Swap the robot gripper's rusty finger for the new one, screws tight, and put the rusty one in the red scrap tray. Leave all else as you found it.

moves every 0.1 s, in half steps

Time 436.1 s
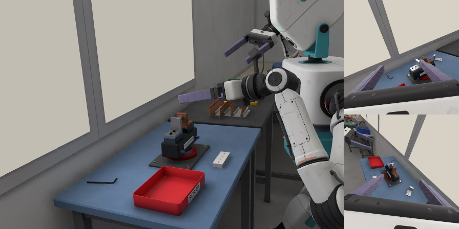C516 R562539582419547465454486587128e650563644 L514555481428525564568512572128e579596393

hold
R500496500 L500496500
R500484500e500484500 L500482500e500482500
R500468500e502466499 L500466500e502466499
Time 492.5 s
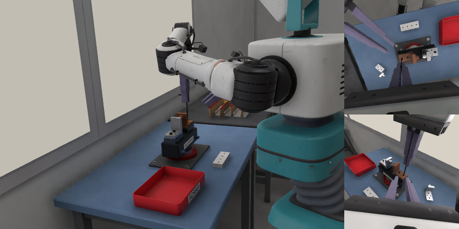C516 R527579554419557484481500598025e656551570 L508576554500600499445499416004e498525482

L500500500500610500500
L500504500500568500500
L500508500500524500500
L500510500
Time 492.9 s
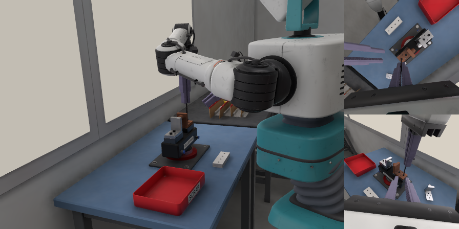C516 R527579554419557484481500598025e656551570 L508576554500600500416500446004e498525482

L500508500
L500506500
hold
hold
L497502499500452500500
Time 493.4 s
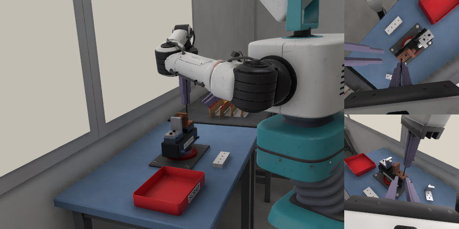C516 R527579553419557484481500598025e656551570 L508577554500600500416500446004e497526481

L497502497500404500500e495508497
L497502497500388500500
L497502497500386500500
L499502496500386500500
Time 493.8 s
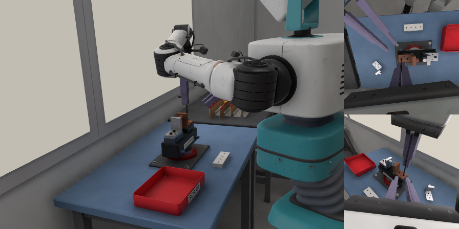C516 R527579553419557484481500598025e656551570 L508577553500600500479500402004e497526481

L499502496500386500500
L501502496500386500500
L501502496500384500500
L503502497500384500500
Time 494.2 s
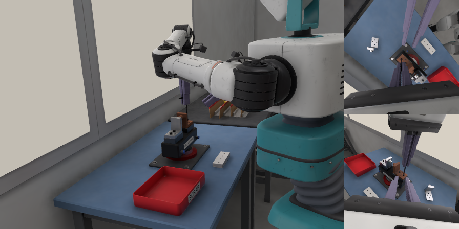C516 R527579553419557484481500598025e656551570 L508577552500600500551500414004e495527480

L503502497500386500500
L504502499500386500500e497508499
L504502499500386500500
L504502501500386500500
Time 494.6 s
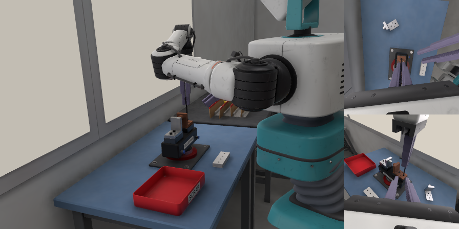C516 R527579553419557484481500598025e656551570 L509577552500600500600500494004e495528480

L504502501500386500500
L503502501500386500500
L503502503500386500500
L503502503500384500500
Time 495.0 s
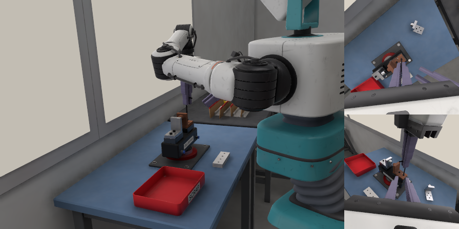C516 R527579553419557484481500598025e656551570 L510577552500600501570500572004e495528480

L501502504500384500500
L501502504500386500500e509508510
L500502506498386501500
L499502504500386500500
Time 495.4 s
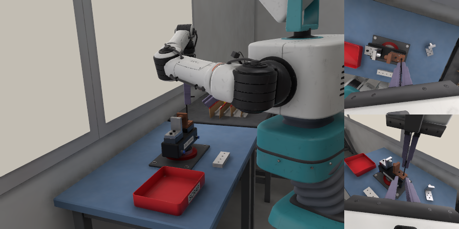C516 R527579553419557484481500598025e656552570 L510577553499600500491500600004e497529482

L497502505500386500500
L497502503500386500500
L497500503500394500500
L497494503500434500500
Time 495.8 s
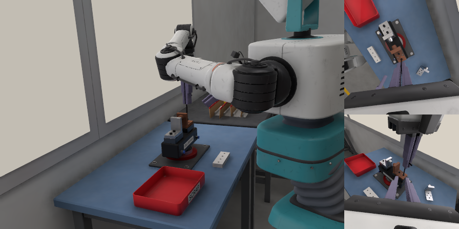C516 R527579553419557484481500598025e656551570 L510577554499600500425499567004e498529482

L498486501500484500500
L501484496500544500500
L501488489500592500500
L498492486500610500500e484484488
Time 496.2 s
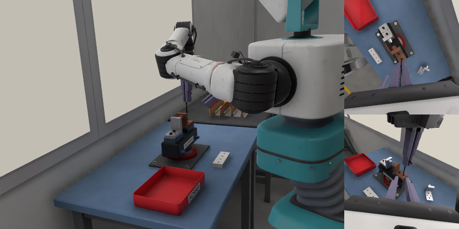C516 R527579553419557484481500598025e656551570 L510575553500600500429500570004e497527482

L498492486500614500500
L498490486500614500500
L496490487500614500500e484486484
L494490487500614500500e487478487
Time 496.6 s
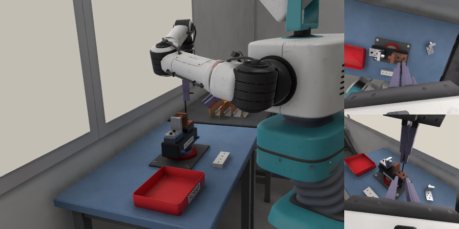C516 R527579554419557484481500598025e656551570 L509573550499600500518500598004e494524479

L494492487500614500500e487488487
L494492487500614500500
L494492487500614500500
L492492488500616500500e490484489
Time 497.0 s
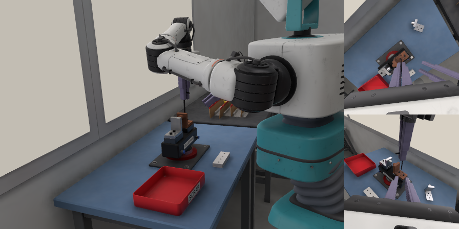C516 R527579553419557484481500598025e656551570 L507571547500600500586500551004e491522476

L493492490500616500500e493480492
L492492494500614500500e494494494
L494496496500614500500e496504499
L495500497498614501500
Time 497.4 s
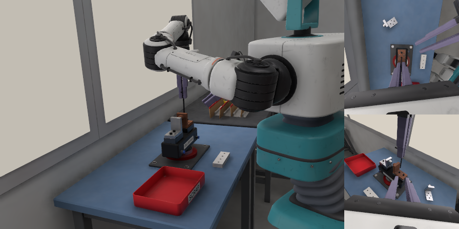C516 R527579553419557484481500598025e656551570 L506569545500600500594500467004e489521474

L494500502498614501500
L497502505500616500500
L497502505500616500500
L499504504500614500500
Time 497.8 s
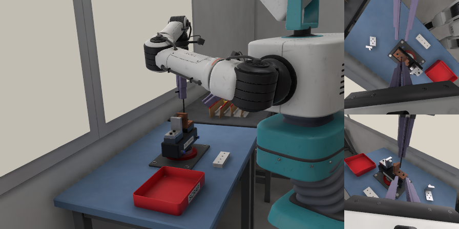C516 R527579553419557484481500598025e656551570 L505570546500600500536500407004e490521475

L499504504500614500500
L499506504500616500500
L501506504500616500500
L503506503501614502500
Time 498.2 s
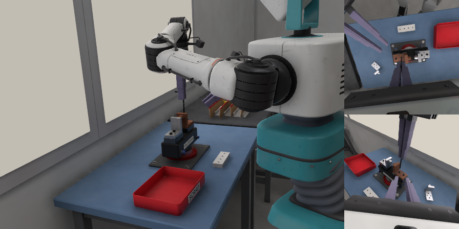C516 R527579553419557484481500598025e656551570 L505571547500600500462500408004e491522476

L503504503501614502500
L503502503500614500500
L503502503498606501500
L503500501500568500500
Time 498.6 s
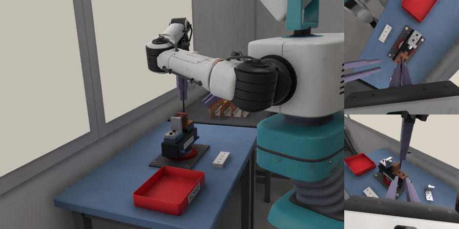C516 R527579553419557484481500598025e656551570 L506572548500600500403499477004e492522477

hold
L502500499500504500500
hold
hold
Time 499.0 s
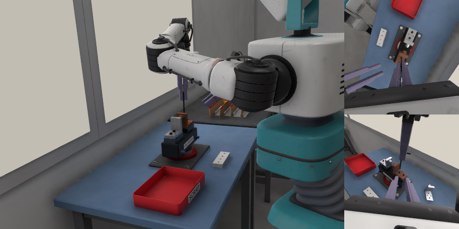C516 R527579553419557484481500598025e656551570 L506572548499600500401499488004e492522477

L500504500
L500510500
L500516500500498500500
L500520500
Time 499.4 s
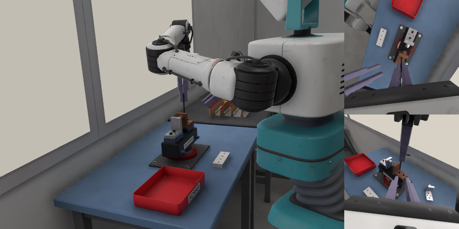C516 R527579553419557484481500598025e656551570 L506573548499600500401499488004e491523476

L500518500
L500514500
L500510500
L500510500
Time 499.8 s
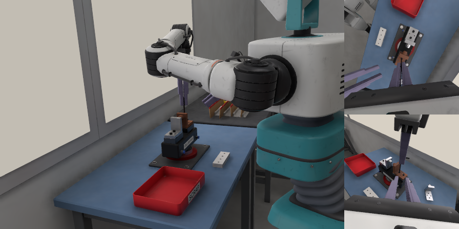C516 R527579553419557484481500598025e656551570 L506577548499600500401499487004e491525476

L499510498
L500508500
L500506500
hold
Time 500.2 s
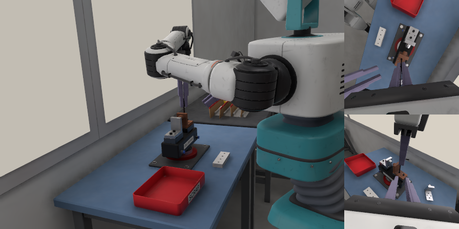C516 R527579553419557484481500598025e656551570 L506578548499600500401499487004e490526476

hold
L497502499498452501500
L496502499498402501500
L497502497500384500500
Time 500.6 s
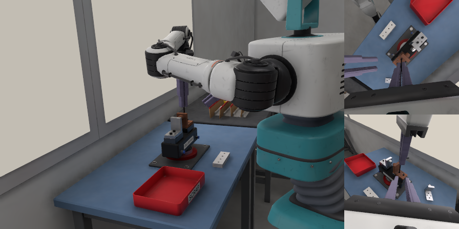C516 R527579553419557484481500598025e656551570 L506578548499600499417499444004e491526476

L497502497500384500500
L496502495500384500500
L498502494500384500500
L498502494500384500500
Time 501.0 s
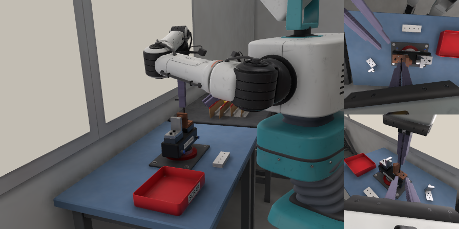C516 R527579553419557484481500598025e656551570 L505578547500600500490499401004e489526475

L500502494500384500500
L501502496500384500500
L503502495500384500500
L503502495500384500500
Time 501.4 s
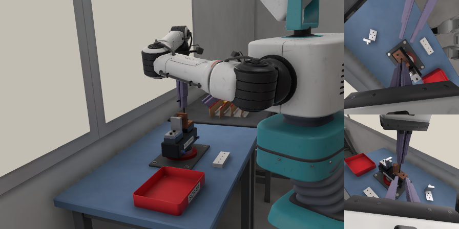C516 R527579553419557484481500598025e656551570 L505578546500600500562500421004e488525474

L503502497500384500500
L503502497500384500500
L506502498500384500500
L504502499500384500500
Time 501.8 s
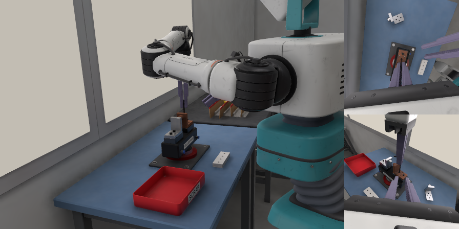C516 R527579553419557484481500598025e656551570 L506578545500600501600500508004e488525474

L504502501500384500500
L504502501498384501500
L505502503498384501500
L503502503500384500500
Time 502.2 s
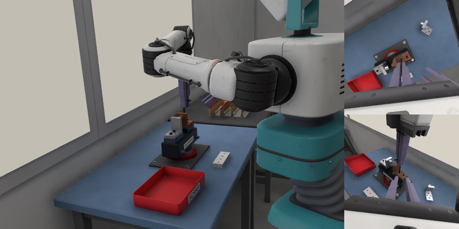C516 R527579554419557484481500598025e656551570 L507578546499600500558501581004e489524474

L503502503500384500500
L501502504500384500500
L501502504500384500500
L499502504499384498500
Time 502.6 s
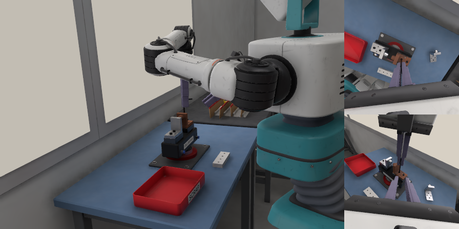C516 R527579554419557484481500598025e656551570 L508578547499600500485500599004e490524475

L497502505499384498500
L497502503500384500500e503506503
L497500503500392500500
L498494501500432500500
